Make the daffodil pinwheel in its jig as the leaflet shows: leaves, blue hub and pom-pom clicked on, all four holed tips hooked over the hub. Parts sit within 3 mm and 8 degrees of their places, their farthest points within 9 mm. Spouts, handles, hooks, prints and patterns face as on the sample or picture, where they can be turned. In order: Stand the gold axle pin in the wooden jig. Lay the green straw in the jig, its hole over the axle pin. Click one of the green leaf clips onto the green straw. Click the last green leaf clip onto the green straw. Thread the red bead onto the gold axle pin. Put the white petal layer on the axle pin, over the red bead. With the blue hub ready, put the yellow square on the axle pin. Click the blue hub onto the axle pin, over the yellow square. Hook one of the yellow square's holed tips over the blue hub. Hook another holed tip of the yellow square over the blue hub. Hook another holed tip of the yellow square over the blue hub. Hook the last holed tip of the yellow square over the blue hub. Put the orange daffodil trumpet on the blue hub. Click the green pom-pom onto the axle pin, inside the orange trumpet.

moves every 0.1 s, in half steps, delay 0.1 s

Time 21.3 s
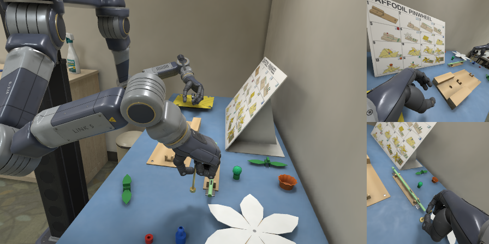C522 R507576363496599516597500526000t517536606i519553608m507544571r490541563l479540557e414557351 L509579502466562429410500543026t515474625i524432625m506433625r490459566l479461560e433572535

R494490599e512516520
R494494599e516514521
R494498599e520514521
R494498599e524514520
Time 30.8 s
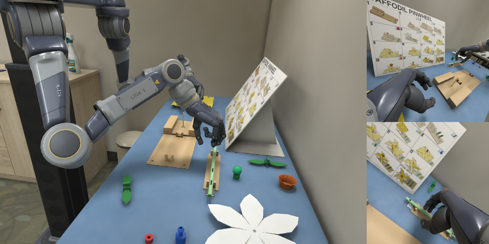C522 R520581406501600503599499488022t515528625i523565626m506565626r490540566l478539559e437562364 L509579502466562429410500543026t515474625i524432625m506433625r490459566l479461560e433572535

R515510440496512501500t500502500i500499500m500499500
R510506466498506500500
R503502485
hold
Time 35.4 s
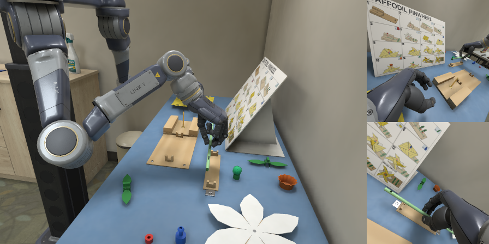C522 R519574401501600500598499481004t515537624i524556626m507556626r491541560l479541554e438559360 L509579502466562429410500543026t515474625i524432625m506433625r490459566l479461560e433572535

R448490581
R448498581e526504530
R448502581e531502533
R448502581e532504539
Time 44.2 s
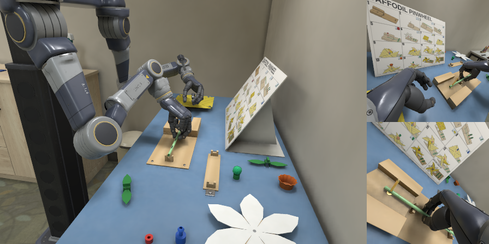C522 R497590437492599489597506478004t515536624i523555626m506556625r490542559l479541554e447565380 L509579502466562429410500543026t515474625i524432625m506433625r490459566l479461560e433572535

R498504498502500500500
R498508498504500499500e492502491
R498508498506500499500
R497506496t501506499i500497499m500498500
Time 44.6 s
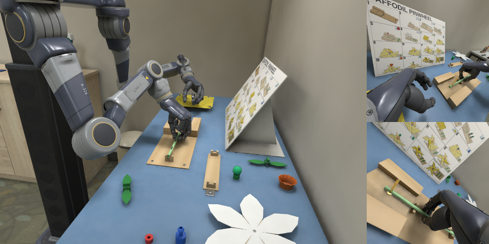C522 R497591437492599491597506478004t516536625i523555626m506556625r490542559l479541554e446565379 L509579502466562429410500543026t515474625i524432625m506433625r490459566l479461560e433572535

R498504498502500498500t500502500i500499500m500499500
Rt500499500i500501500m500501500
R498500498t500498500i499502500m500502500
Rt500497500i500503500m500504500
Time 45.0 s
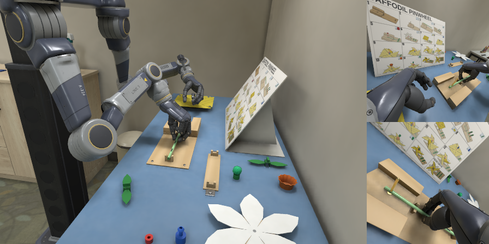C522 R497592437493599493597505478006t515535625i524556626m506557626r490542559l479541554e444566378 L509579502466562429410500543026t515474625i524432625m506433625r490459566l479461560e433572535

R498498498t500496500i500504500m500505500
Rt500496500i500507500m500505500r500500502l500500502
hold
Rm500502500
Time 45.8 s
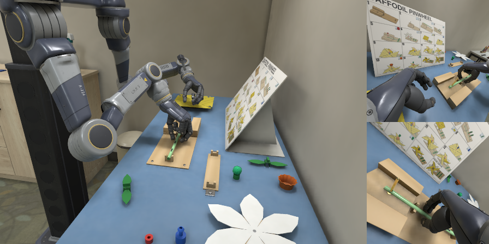C522 R497592437493599493597505478019t515530625i523564626m506564626r490541562l478541557e444566378 L509579502466562429410500543026t515474625i524432625m506433625r490459566l479461560e433572535

R498460500r500500502
R498448498l501499501
R498454500r500499501
R498468500r500499501
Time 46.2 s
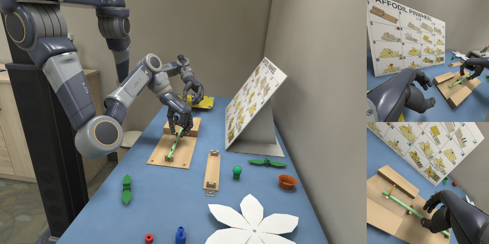C522 R497582437493600493597505478019t515530625i523564626m506564626r490541565l478540559e450563380 L509579502466562429410500543026t515474625i524432625m506433625r490459566l479461560e433572535

R498484498l500499501e514490497
hold
Rr500500501
hold
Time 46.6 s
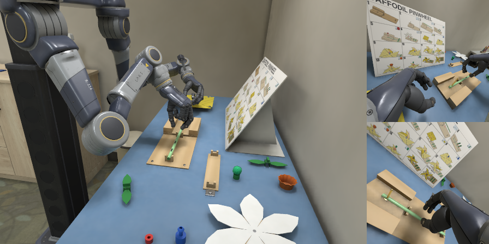C522 R497579437493599493597505478019t515530625i523564626m506564626r490540565l478539559e452562380 L509579502466562429410500543026t515474625i524432625m506433625r490459566l479461560e433572535

hold
Rt500495500i500506501m500497497
Rt499483502i498520503m499485485
Rt500469500i496532500m499482469
Rt500465498i495533497m500485459
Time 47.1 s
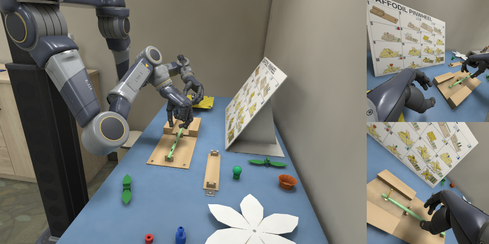C522 R497580437493599493597505478038t514513627i522585628m505549608r490540566l478539560e452562380 L509579502466562429410500543026t515474625i524432625m506433625r490459566l479461560e433572535

Rt501474496i494521495m501495467
Rm501500483
Ri497503499m501501493
Rt500499500m500500498
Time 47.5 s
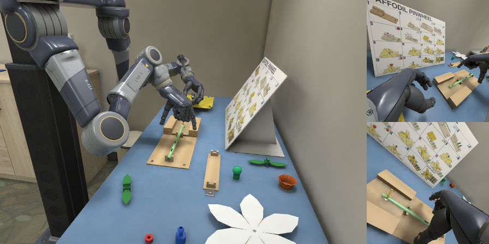C522 R497580437493599493597505478071t515488623i516605624m506544576r490540566l478539560e452562380 L509579502466562429410500543026t515474625i524432625m506433625r490459566l479461560e433572535

hold
hold
R494500489500492500500t500512502i500493502
R488500480502482502500i500488502
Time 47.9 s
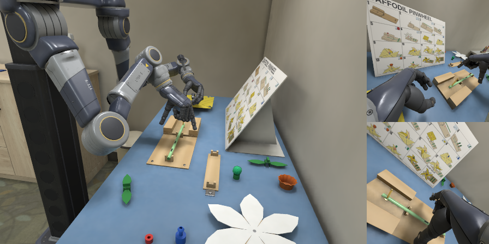C522 R497580437493599493598505479072t515488623i515606624m506544575r490540566l478539560e452562380 L509579502466562429410500543026t515474625i524432625m506433625r490459566l479461560e433572535

R484500468502476502500t500512500i500487501
R480500461502470500500t500510500i500488500
R478502459502464500500t500510500i500489500
R476502460502464500500t500512500i500488500e434498443
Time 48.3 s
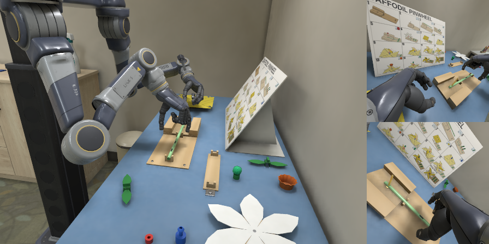C522 R494580430494600493600506500047t515504625i515589625m506544575r490540566l478539560e443563372 L509579502466562429410500543026t515474625i524432625m506433625r490459566l479461560e433572535

R476500458502464500500t500510500i500489500
R477500455502464502500t500509500i500489500
R477502455502464502500t500509500i500488500
R478502457502464500500t500509500i500487500
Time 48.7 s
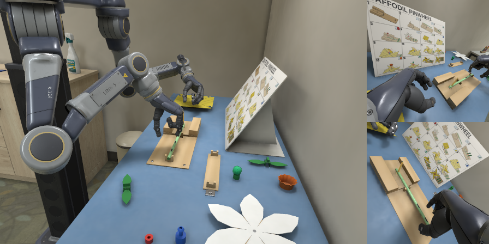C522 R489580420496600493596506528027t515517625i515574626m506544575r490540566l478539560e428562359 L509579502466562429410500543026t515474625i524432625m506433625r490459566l479461560e433572535

R478502457502464500500t500510500i500494500
R477502455502464502500t500511500i500494500
R477500455502464502500t500503499i500494499m500500499r500500499
R478502457502464502500t500502500i500497500m500500499r500499500
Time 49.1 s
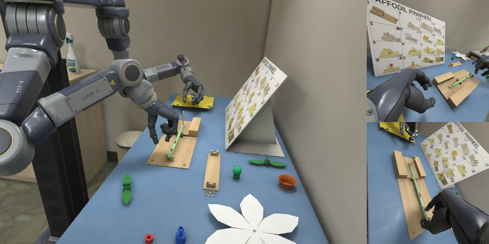C522 R484581411497600493584506554010t515529625i515564626m506544574r490540566l478539560e413555348 L509579502466562429410500543026t515474625i524432625m506433625r490459566l479461560e433572535

R478502457502464502500t500504499i500496499r500500499
R476502458502464500500t500510498i501492498m500500498r500500498l501501498
R476502458502464500500t500501500i500499500m500500501r500501500l501500500
R478502459502462502500t500498501i500504501r500500501
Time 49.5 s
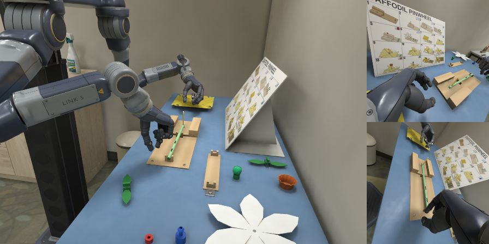C522 R479581401499600494566505575000t515535623i516556624m506544573r490540565l479539559e403546342 L509579502466562429410500543026t515474625i524432625m506433625r490459566l479461560e433572535

R478500459502462502500t500497501i499505501
R478502459502462502500
R478502457502464500500
R476502458502464500500i500501500
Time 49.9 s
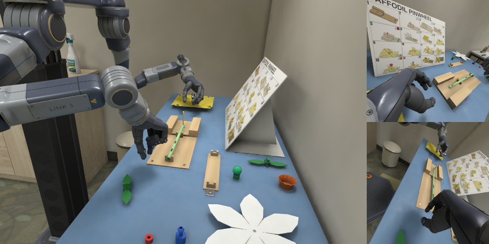C522 R475582392499600496542504591005t515532624i515561625m506544575r490540566l479539560e398539339 L509579502466562429410500543026t515474625i524432625m506433625r490459566l479461560e433572535

R476502458502462502500
R478502459502462502500
R478502459502464500500
R478502459502464500500e508480488
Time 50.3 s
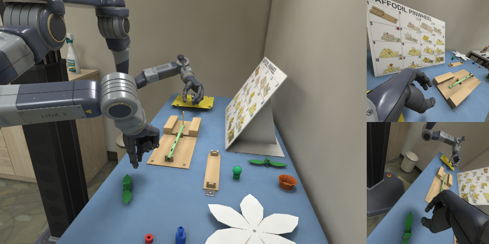C522 R470582382500600498515502599006t515532624i516561625m506544575r490540566l479539560e396536337 L509579502466562429410500543026t515474625i524432625m506433625r490459566l479461560e433572535

R478500459500464502500
R481500463500466502500
R484502470502474500500
R488502478500480500500
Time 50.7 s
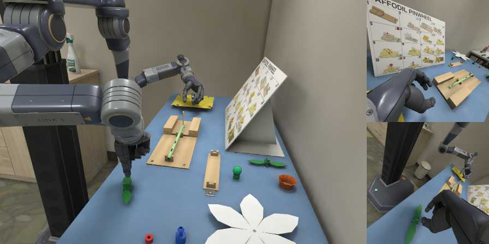C522 R466583374500600500489500599006t515532624i516561625m506544575r490540566l479539560e398533335 L509579502466562429410500543026t515474625i524432625m506433625r490459566l479461560e433572535

R492500489
R498498498500498500500
R498498500
hold
hold
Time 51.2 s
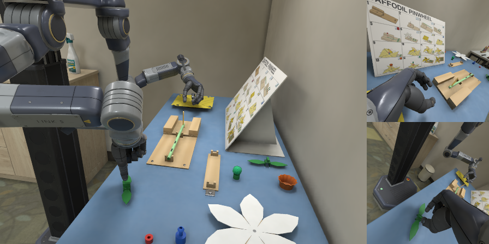C522 R465583371500600500482500598006t515532624i516561625m506544575r490540566l479539560e398532335 L509579502466562429410500543026t515474625i524432625m506433625r490459566l479461560e433572535

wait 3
R498510500500498500500
R498520502
R498526502
R498528500
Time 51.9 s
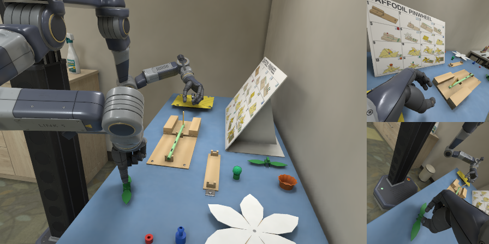C522 R464586372500600500482500598006t515532624i516561625m506544575r490540566l479539560e398533335 L509579502466562429410500543026t515474625i524432625m506433625r490459566l479461560e433572535

R498522500500500500500e502502502
R498514500
R500506500 L498500500
hold
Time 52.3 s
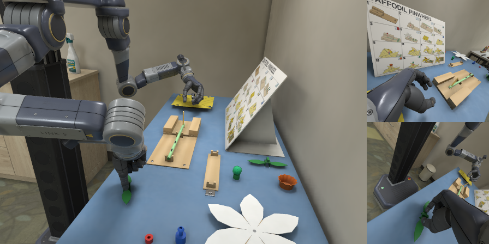C522 R464590371500600500481500598006t515532624i516561625m506544575r490540566l479539560e399534336 L509579502466562429410500543026t515474625i524432625m506433625r490459566l479461560e433572535

R498500500
Rt500504500i500497500
Rt500505500i500496500
Rt500505500i501496500
Rt500505500i501495500
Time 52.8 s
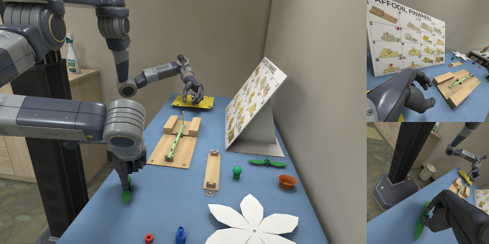C522 R464591371500600500481500598002t515535624i516559625m506544575r490540566l479539560e399534336 L509579502466562429410500543026t515474625i524432625m506433625r490459566l479461560e433572535

Rt500502499i500498499
Rt500507498i501493498m500500498r500500498l500501498
Rt500509497i501492497m500500497r500500497l500500497
Rm500500497r500500497
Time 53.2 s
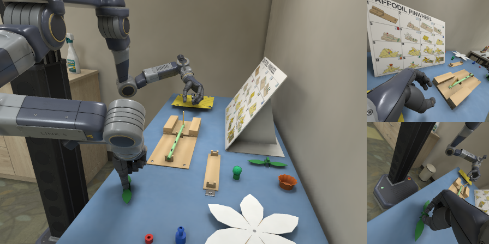C522 R464591371500600500481500598000t515538624i516556625m506544574r490540566l479539559e399534336 L509579502466562429410500543026t515474625i524432625m506433625r490459566l479461560e433572535

Rt501507498m500500497r500500497l501500497
Rm500500497r500500497
Rm500500497r500500497l501501498
R498498500t501508498i501493498m500500497r500500497l500501498
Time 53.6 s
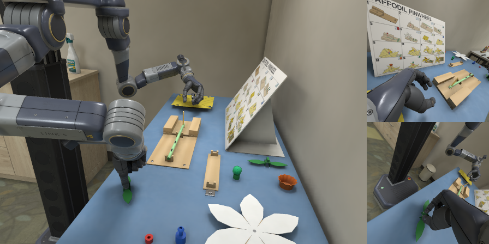C522 R464591371500600500481500598000t515538624i516555625m506544570r490540561l479539555e399534336 L509579502466562429410500543026t515474625i524432625m506433625r490459566l479461560e433572535

R498490500m500500497l500500498
R498478502i501492498m500500497r500501498l500500498
R501460506500502500500t501508497m500500497r500501498l500501498
R504448509500508500500
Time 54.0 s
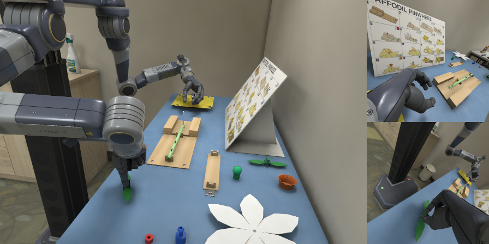C522 R465587372500600500482500598000t515539624i516555625m506544566r490541558l479540553e399533335 L509579502466562429410500543026t515474625i524432625m506433625r490459566l479461560e433572535

R510458521500520500500m500500497r500501499
R514472532500530500500e490498500
R517482536500536500500
R517488537500536500500m500501499r499501499l500501499
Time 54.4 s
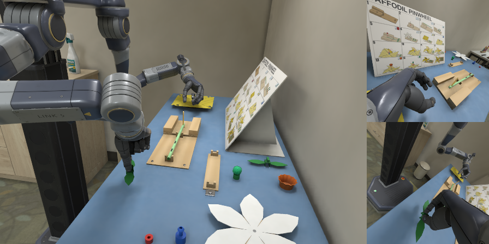C522 R467579377500600500499500600000t515538624i516555625m506544563r490542557l479541552e397532335 L509579502466562429410500543026t515474625i524432625m506433625r490459566l479461560e433572535

R517490537502536500500
R519492535500536500500
R517494536500536500500
R517496537500536498500e497506505
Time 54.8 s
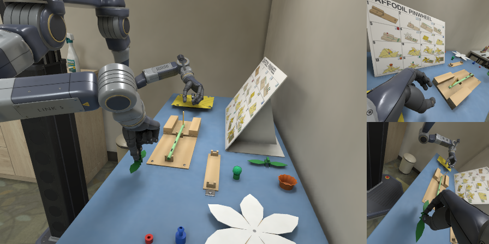C522 R472577385499600500527500596000t515538624i516555625m506545562r490542556l478542551e396535337 L509579502466562429410500543026t515474625i524432625m506433625r490459566l479461560e433572535

R517496537500536498500
R517496536500536500500
R517496536500536500500
R519494537500534500500
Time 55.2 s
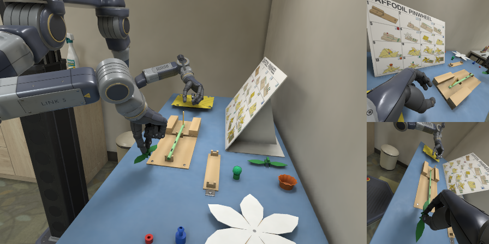C522 R476577392499600500550501587000t515538624i516555625m506545562r490542556l478542551e396536337 L509579502466562429410500543026t515474625i524432625m506433625r490459566l479461560e433572535

R517496537500534500500
R517496536500536498500
R517496536500536498500
R517496537500536500500
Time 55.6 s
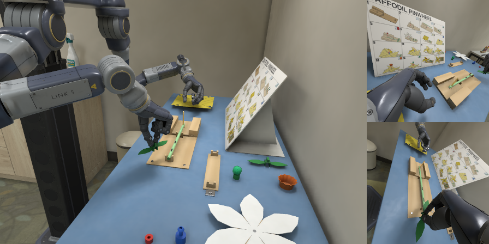C522 R481576401500600499573501568000t515538624i516555625m506545562r490542556l478542551e402541339 L509579502466562429410500543026t515474625i524432625m506433625r490459566l479461560e433572535

R517496537500536500500
R519496535500536500500
R519496535500536500500
R517496536500538498500
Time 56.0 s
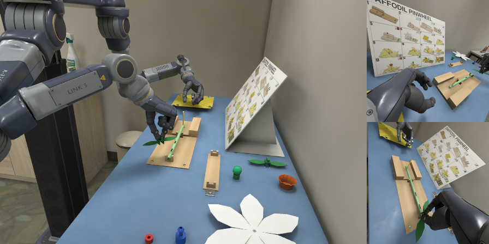C522 R484575408499600500588501548000t515538624i516555625m506545562r490542556l478542551e410546342 L509579502466562429410500543026t515474625i524432625m506433625r490459566l479461560e433572535

R517496536500538498500
R519496535500536500500e570528538
R519498535500536500500
R519500535500536498500
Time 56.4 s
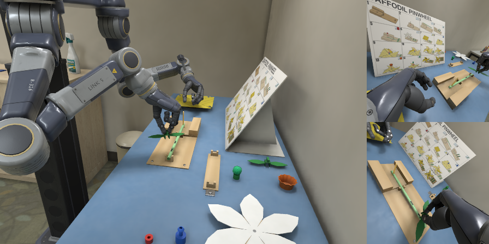C522 R489574417499600500598501518000t515538624i516555625m506545562r490542556l478542551e428556352 L509579502466562429410500543026t515474625i524432625m506433625r490459566l479461560e433572535

R517502536500536498500
R517504536500536500500
R514516532500532500500
R511528526500526500500
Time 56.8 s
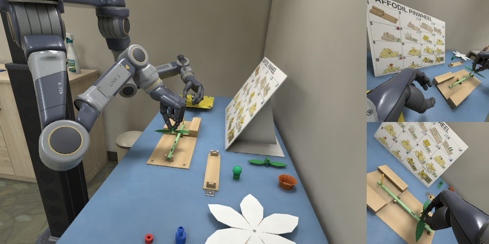C522 R493575424500600500600500494000t515538624i516555625m506545562r490542556l478542551e438560362 L509579502466562429410500543026t515474625i524432625m506433625r490459566l479461560e433572535

R507532515500514500500e507508517
R501528504
R498514498500500498500
hold
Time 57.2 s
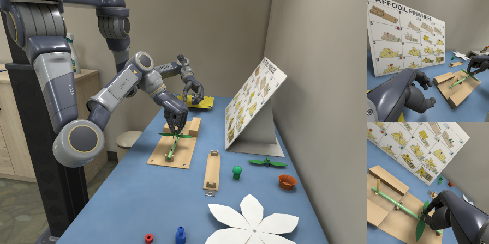C522 R495581428500600500598500481000t515538624i516555625m506545562r490542556l478542551e440562367 L509579502466562429410500543026t515474625i524432625m506433625r490459566l479461560e432572535

R498500500
Rt502508498r500501500
hold
hold
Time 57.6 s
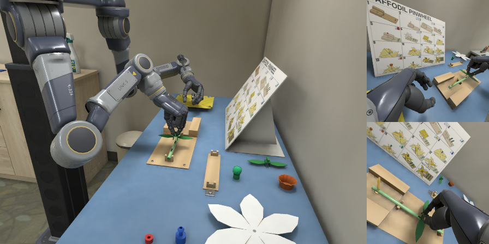C522 R495582428500600500598500482000t515538624i516555625m506545562r490543556l478542551e440562367 L509579502466562429410500543026t515474625i524432625m506433625r490459566l479461560e433572535

hold
hold
R500506498500504500500
R500514500500508500500
R498516500
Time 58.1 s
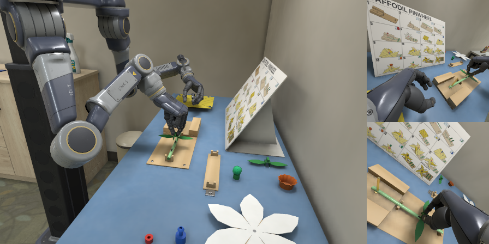C522 R495583428500600500598500480000t516538624i516555625m506545562r490543556l478542551e440562367 L509579502466562429410500543026t515474625i524432625m506433625r490459566l479461560e433572535

R498514500
R500514498
R498516498
R498514500
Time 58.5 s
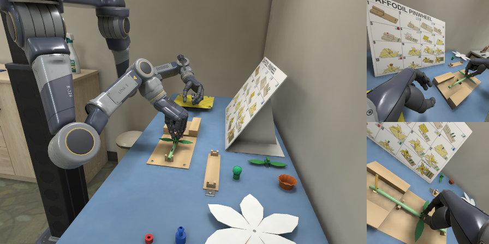C522 R495587428500600500598500478000t516538625i516555625m506545562r490543556l478542551e437564367 L509579502466562429410500543026t515474625i524432625m506433625r490459566l479461560e433572535

R498514498
R498516498
R498522498
R498526498
